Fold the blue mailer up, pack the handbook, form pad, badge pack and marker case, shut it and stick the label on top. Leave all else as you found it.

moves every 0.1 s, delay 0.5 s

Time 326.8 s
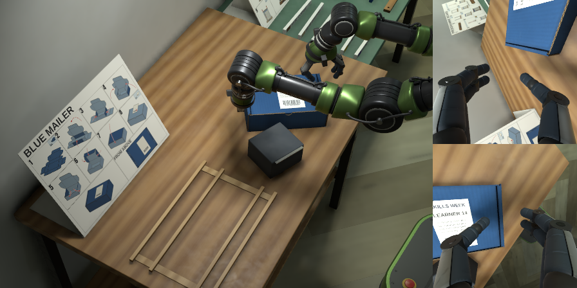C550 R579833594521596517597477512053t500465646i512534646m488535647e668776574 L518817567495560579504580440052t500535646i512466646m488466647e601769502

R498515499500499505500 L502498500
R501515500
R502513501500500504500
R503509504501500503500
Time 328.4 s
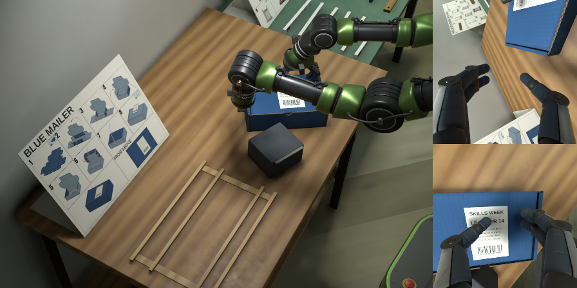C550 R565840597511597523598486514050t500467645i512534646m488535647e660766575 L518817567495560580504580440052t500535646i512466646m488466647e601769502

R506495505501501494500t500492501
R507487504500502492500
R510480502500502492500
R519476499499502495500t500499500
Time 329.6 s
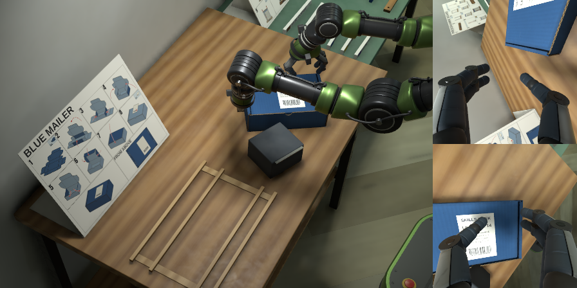C550 R573832600516595525597481513056t500462646i512534646m488535647e667774575 L518817567495560580504580440052t500535646i512466646m488466647e601770502

R549487494495501502500
R541490495496501501500
R532492497496501501500
R522494498
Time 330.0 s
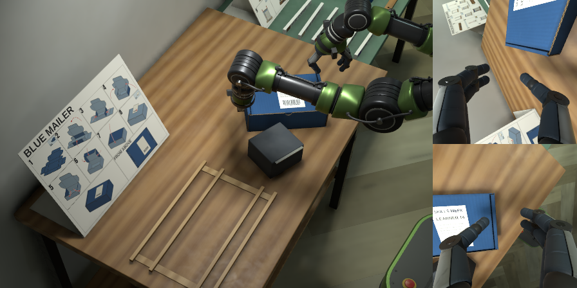C550 R592827597511598518598486513053t500464645i512534646m488535647e688791573 L518817568495560580504580440052t500535646i512466646m488466647e601769502

hold
hold
hold
hold
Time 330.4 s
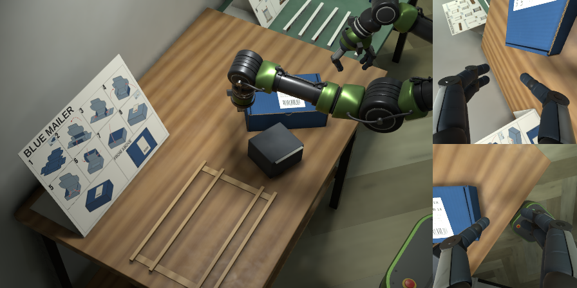C550 R606823595509599512599490513053t500465645i512534646m488535647e699796572 L518817567495560580504580440052t500535646i512466646m488466647e601769502

hold
hold
hold
hold
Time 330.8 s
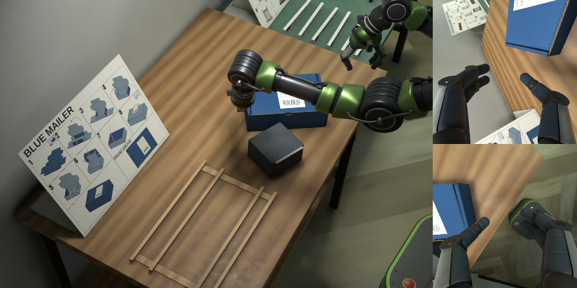C550 R610822595509599511599490513053t500465645i512534646m488535647e701797572 L518817567495560580504580440052t500535646i512466646m488466647e601769502

hold
hold
hold
hold
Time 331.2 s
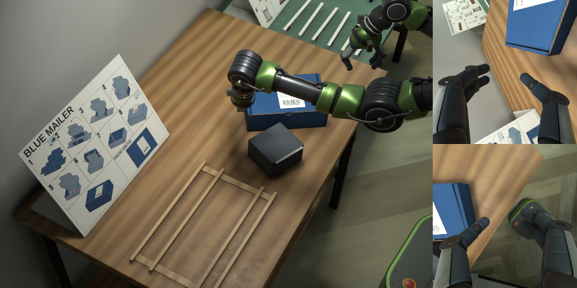C550 R610822595509599511599490513053t500465645i512534646m488535647e701797572 L518817567495560580504580440052t500535646i512466646m488466647e601769502

hold
hold
hold
hold
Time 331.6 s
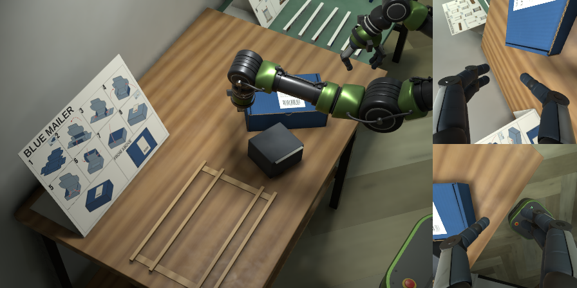C550 R610822595509599511599490513053t500465645i512534646m488535647e701797572 L518817567495560580504580440052t500535646i512466646m488466647e601769502

done
